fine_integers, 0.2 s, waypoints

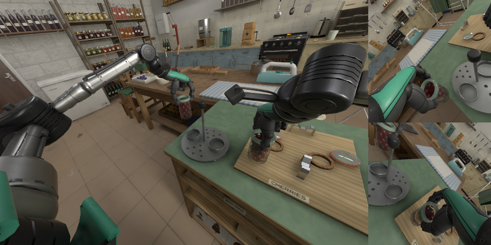R 502 34 115, -1 0 -100, 97 25 -1, 46, tips 15 16 124, 24 77 126, 6 78 125, -10 40 63, -21 39 57. L 580 337 154, -1 0 -100, -90 43 1, 46, tips 15 -17 124, 24 -78 125, 6 -78 126, -10 -43 55, -22 -42 51. Base. Camera 191 50 381, 64 50 -58, 53 -84 -14
50246,3406,11535,-19171,-24821,65,4603,1509,1638,12427,2364,7657,12554,557,7824,12532,-961,3995,6329,-2091,3922,5689,57976,33744,15438,16657,-26533,-92,4633,1475,-1653,12425,2365,-7752,12524,599,-7821,12551,-1011,-4261,5539,-2203,-4226,5054,0,0,0

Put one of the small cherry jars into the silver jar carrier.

50619,7903,13092,-19600,-24481,68,3088,1815,4778,11540,2189,5846,12147,579,6114,12031,-964,4000,6089,-1991,3922,5489,57940,33804,15513,16657,-26533,-76,3162,1650,-4755,11622,2181,-6093,12220,590,-6115,12103,-1024,-4284,5525,-2139,-4177,5083,-3,0,1
